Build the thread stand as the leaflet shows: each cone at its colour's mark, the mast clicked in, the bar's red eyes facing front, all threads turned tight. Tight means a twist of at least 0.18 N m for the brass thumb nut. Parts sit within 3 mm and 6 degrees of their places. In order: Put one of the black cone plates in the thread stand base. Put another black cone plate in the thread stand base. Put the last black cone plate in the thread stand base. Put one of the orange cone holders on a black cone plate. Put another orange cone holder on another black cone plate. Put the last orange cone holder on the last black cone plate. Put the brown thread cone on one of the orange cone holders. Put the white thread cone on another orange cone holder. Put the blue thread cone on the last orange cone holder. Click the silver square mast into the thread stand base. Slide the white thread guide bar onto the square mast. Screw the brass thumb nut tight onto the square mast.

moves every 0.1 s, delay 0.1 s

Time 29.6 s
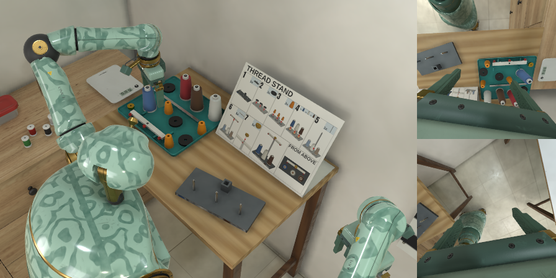C547 R586742369500600499546500411110e545713315 L457739520499600499454500589110e388679498

hold
R499496500 L499496500e500494497
R498488499e497489500 L498488499e500485494
R498479499e496481501 L498481499e499479495
R499477499e495478502 L499478499e500477497
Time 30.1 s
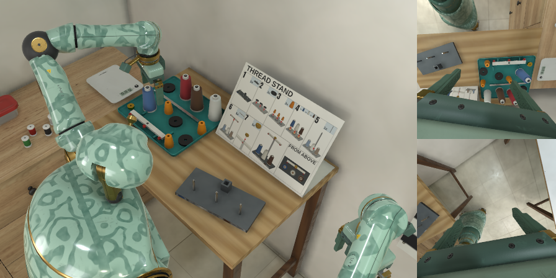C547 R586738369500600499546500411110e544711315 L457736519499600499454500589110e388676497

R500481500e496479502 L500481500e501478499
R501490501e498486502 L501489501e501484501
R501498501
R501501500 L501500500
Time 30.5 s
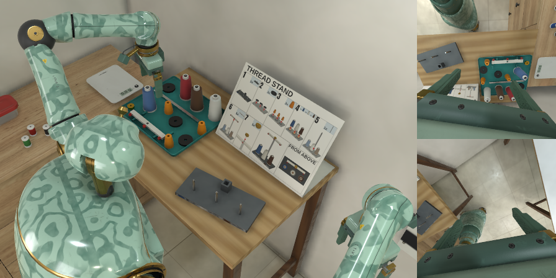C547 R586732369500600499546500411110e543702316 L457729520499600499454500589110e389667497

hold
hold
hold
hold
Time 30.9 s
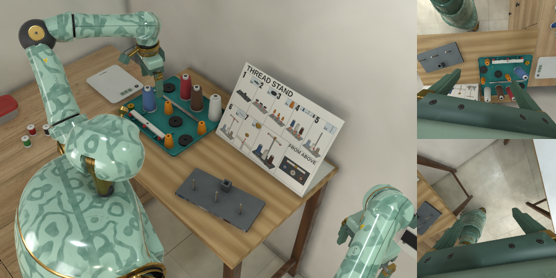C547 R586732369500600499546500411110e543702316 L457729520499600499454500589110e389667497

L496500503500501499500
L490500510501503499500
L482501518501505498500
L476504523501507497500
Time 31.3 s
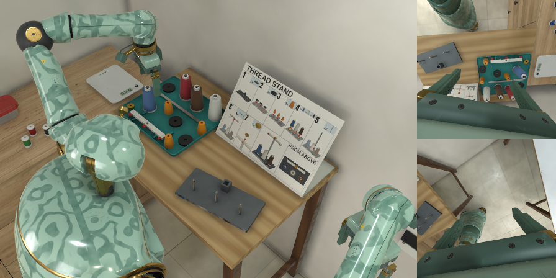C547 R586732369500600499546500411110e543702316 L453729524502600500458501591110e385671498

L471509527501509497500
L468515529501512497500
L469522529500515498500
L472529527500519499500
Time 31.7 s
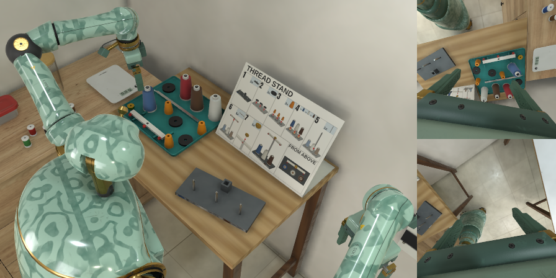C547 R586732369500600499546500411110e543702316 L440736536507600500475502597110e373685502

L478534524500522500500e486543514
L486536520501524501500e492546516
L494536517501525501500e500544517
L501534514501525502500e506538516
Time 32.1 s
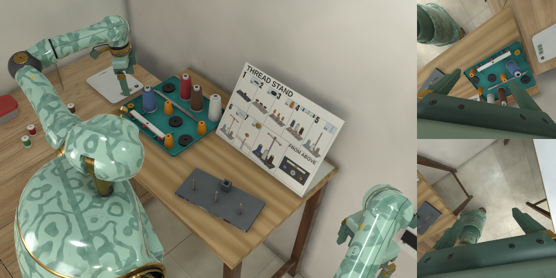C547 R586732369500600499546500411110e543702316 L434751545508600497510502599110e369704508

L507529511502525503500e512532516
L511523509503523504500e514526514
L511517507503520504500e514521512
L509511505503516503500e511513508
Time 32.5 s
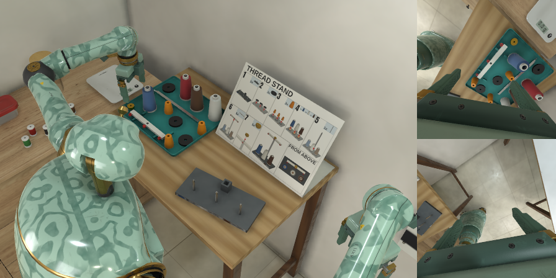C547 R586732369500600499546500411110e543702316 L438761550502600498543501590110e375716514

L507506503502511502500
L503503501501505501500
hold
L500500500
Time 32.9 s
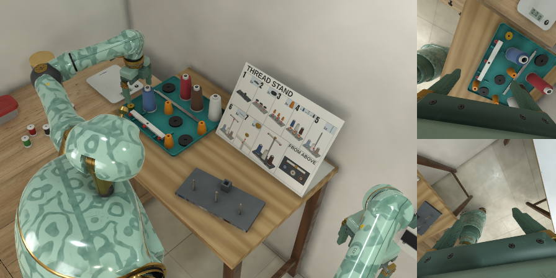C547 R586732369500600499546500411110e543702316 L440763551500600500552500585110e377717516

hold
hold
B499502498
B498509492
B495519484
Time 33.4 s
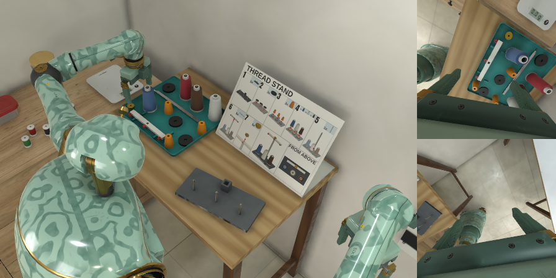C547 R586732368499600499545500411110e541702316 L441763551500600500553500585110e377717518

B492528476
B491535470
B490539466
B490539465
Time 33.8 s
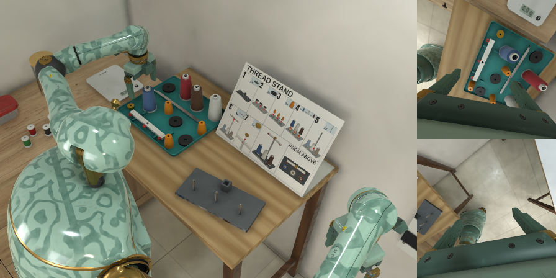C547 R576732367500600499539500408110e530702317 L443763559500600500558500581110e378717528

B491537468
B492532472
B494524479
B496514488
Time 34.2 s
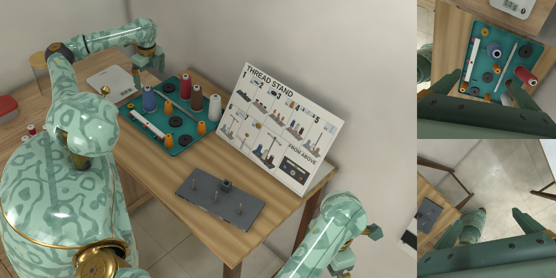C547 R563732365500600499530499405110e512702320 L450764569500600500566500575110e382717544

hold
L500498498
hold
hold
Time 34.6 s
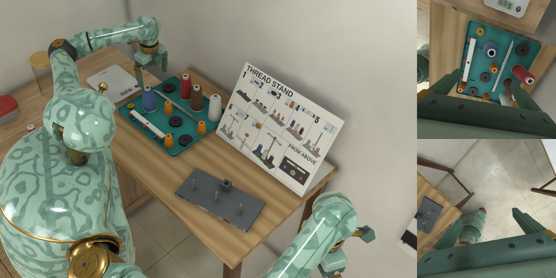C547 R560732364499600499528500404110e508702321 L451763571500600500567500574110e383717548

hold
hold
hold
L503506497
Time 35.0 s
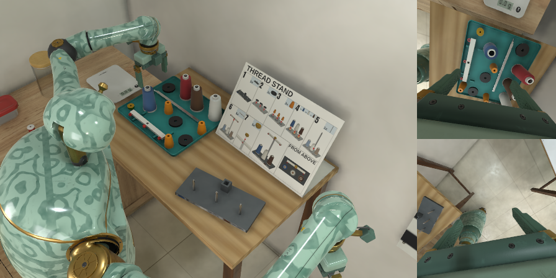C547 R560732365500600499528499404110e508702321 L451763571500600500567500574110e382717548

L507514495
L512524491
L516531488500501500460
L518535486500501500460
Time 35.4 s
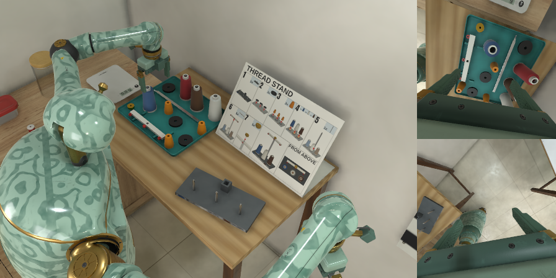C547 R560732365500600499528499404110e508702321 L455771568500600500567500574110e386719549

L520538485500500500460
L520539485
L519538486
L516534488501501500500
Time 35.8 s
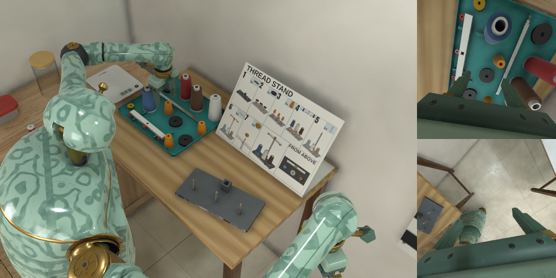C547 R560732365500600499528499404110e508702321 L463786562500600500567500574069e392723551

L513529491
L507522494
L502515497
L500507499
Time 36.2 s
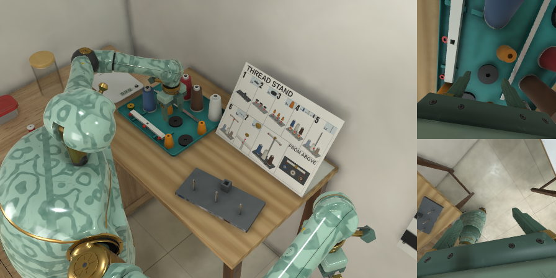C547 R560732365499600499528499404110e508702321 L469800558499600500568500573069e399729551

hold
hold
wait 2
L499499501
hold
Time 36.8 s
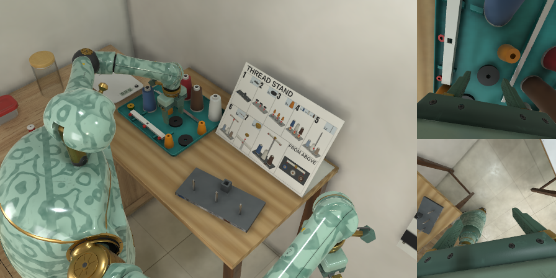C547 R560732365499600499528500404110e508702321 L469801558500600500568500573069e399729551

hold
hold
L502504500
L504509501499499499500
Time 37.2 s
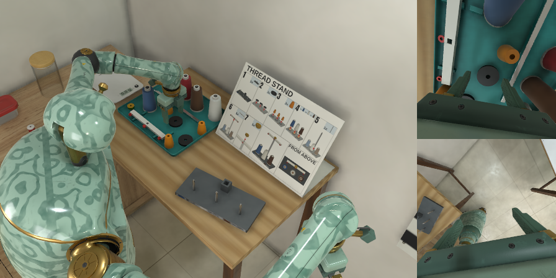C547 R560732365499600499528500404110e508702321 L469801558500600500568500573069e398729551

L504512501
L502512500
L500509499
L499506500
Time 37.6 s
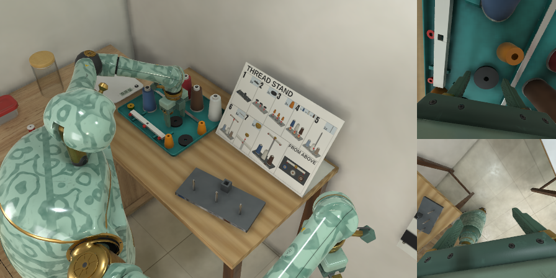C547 R560732365499600499528500404110e508702321 L470807558500600499567500574069e401732551

L500503500
hold
hold
L499499499500500500460
L499499500500500500460
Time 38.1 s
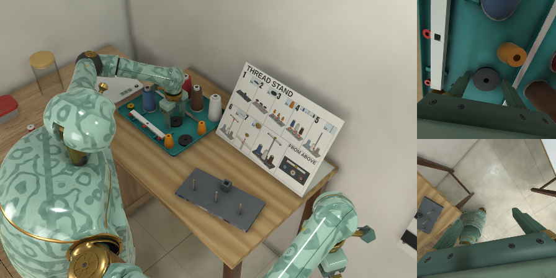C547 R560732365499600499528500404110e508702321 L470808559501600499567500574069e401732551

L500500500500500500460
L500500500500500500490
L500499500500500500490
L499499500500500500490
hold
L500500499
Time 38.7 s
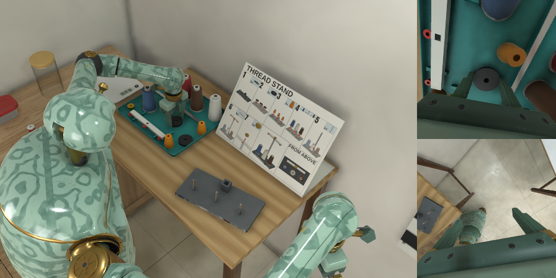C547 R560732365499600499528500404110e508702321 L470808559500600499567500574055e401732551

hold
hold
hold
L499490500
L501481497
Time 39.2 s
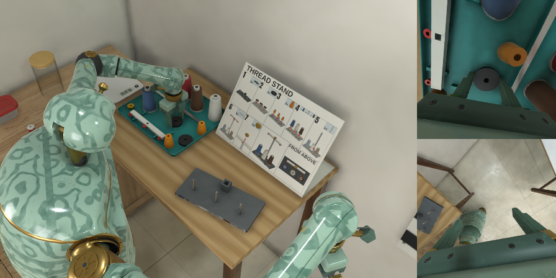C547 R560732365499600499528500404110e508702321 L470807558500600499567500574055e400731551

L507475486500497500500
L514474474500493500500
L520481463500491500500
L523490456499490500500
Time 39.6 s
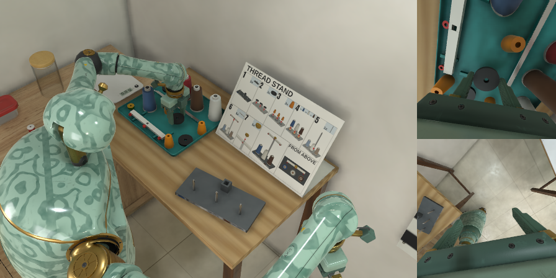C547 R560732365500600499528499404110e508702321 L474797551501600500562499578055e404731552

L524494454499490501500e529507499
L525494453500490500500
L525493452500489500500
L524493452499489500500
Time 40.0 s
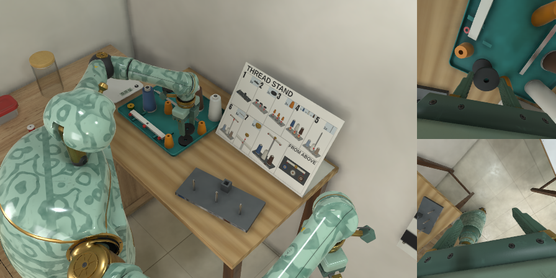C547 R560732365500600499528499404110e508702321 L484794533500600500551500586055e414734551

L524493453499489500500
L524493453500489500500
L524494453500489500500
L525493453500489499500
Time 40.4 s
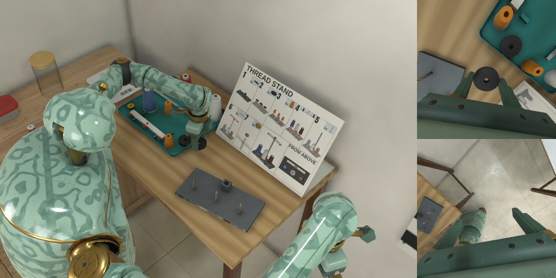C547 R560732365500600499528499404110e508702321 L496791510500600500534500594055e436737545

L524493454499490499500
L524493453499490500500
L524493453500489500500
L524493453500489499500
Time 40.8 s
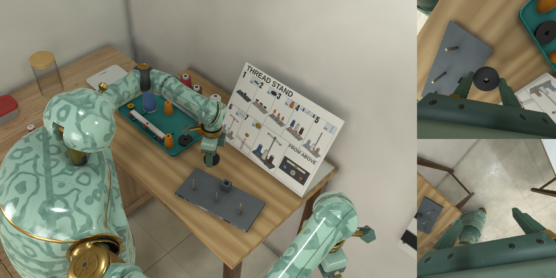C547 R560732365500600499528499404110e508702321 L505789492500600499520501598055e450736538

L524493453500489499500
L524493453499489499500
L524493453499490499500
L524493454500490499500
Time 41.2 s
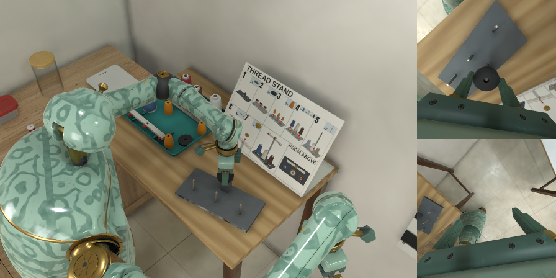C547 R560732365500600499528499404110e508702321 L518786469500600500502501600055e470732520

L522494458500490499500
L518495464499492499500e518499467
L512501476499495499500
L506506488499497499500
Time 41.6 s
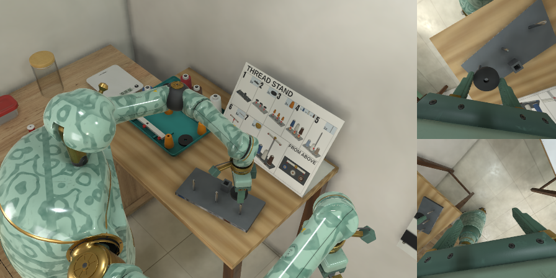C547 R560732364499600499528500404110e508702321 L527784451500600500489500599055e479730505

L502506496
hold
hold
hold
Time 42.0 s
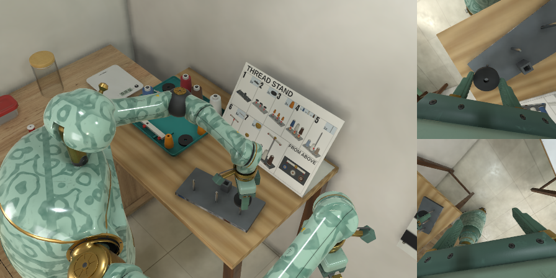C547 R560732365499600499528500404110e508702321 L528786450501600499487501599055e479732504

L499503501
L497508501501500501500
L496511500
L497512500
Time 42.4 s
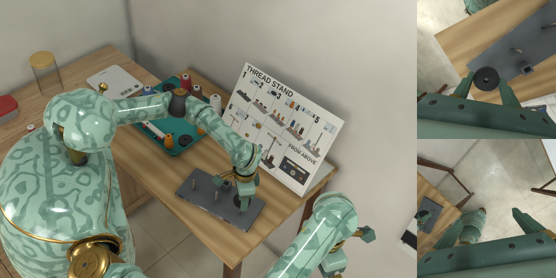C547 R560732365499600499528500404110e508702321 L527789450500600500487500599055e479733504

L498513500
L499514500
L499520500
L499524500
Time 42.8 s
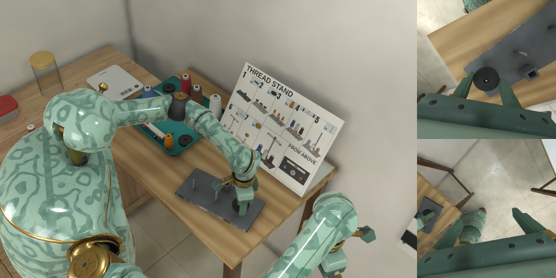C547 R560732365499600499528500404110e508702321 L527796450499600500487500599055e478738504

L499522500500500500500
L499517500
L499511500
L499507500
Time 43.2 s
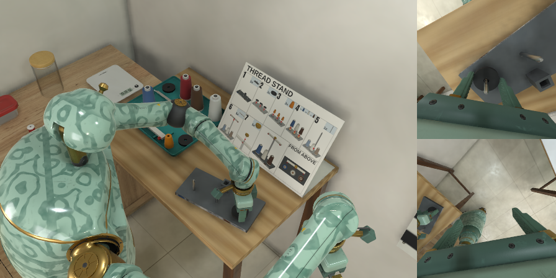C547 R560732365499600499528500404110e508702321 L527804450499600500487500599055e478742503

hold
hold
hold
L499499500500500500513
hold
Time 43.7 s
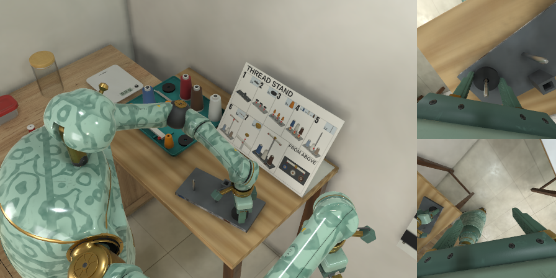C547 R561732365499600499528500404110e508702321 L527805450499600500487500599055e477743502

hold
hold
L500500500
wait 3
L500491500
